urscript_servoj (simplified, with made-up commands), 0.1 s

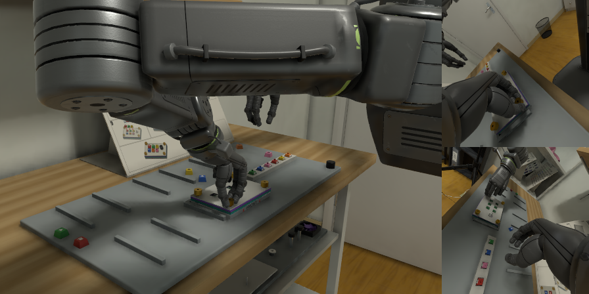R joints 103 59 -108 121 100 -44 -13, 442 -128 139, 0 0 -100, 35 94 0, 21, tips 12 22 105, 20 56 105, 5 56 105, -8 34 56, -18 33 50. L joints 95 58 -118 127 102 -38 -40, 355 117 48, 0 0 -100, 9 100 0, 8, tips 15 -28 105, 17 -51 105, 4 -46 105, -8 -34 56, -18 -34 49. Torso joints 670. Base. Camera -41 673 361, 58 -76 -30, -79 -61 3
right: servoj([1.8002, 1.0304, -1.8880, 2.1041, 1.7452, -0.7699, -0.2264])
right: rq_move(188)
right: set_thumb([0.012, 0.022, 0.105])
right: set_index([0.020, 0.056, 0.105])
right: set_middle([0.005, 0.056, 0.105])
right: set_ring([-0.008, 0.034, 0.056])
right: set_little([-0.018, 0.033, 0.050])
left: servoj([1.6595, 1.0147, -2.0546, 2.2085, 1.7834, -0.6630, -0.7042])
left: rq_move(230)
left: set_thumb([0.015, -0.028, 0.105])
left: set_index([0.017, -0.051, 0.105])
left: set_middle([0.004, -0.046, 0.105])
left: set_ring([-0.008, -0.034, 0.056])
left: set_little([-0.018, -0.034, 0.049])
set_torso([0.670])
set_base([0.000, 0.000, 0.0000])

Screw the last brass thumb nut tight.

right: rq_move(189)
left: rq_move(255)
left: set_thumb([0.011, -0.038, 0.102])
left: set_index([0.017, -0.044, 0.103])
left: set_middle([0.006, -0.046, 0.104])
left: set_little([-0.017, -0.034, 0.049])
set_base([0.000, 0.000, -0.0004])
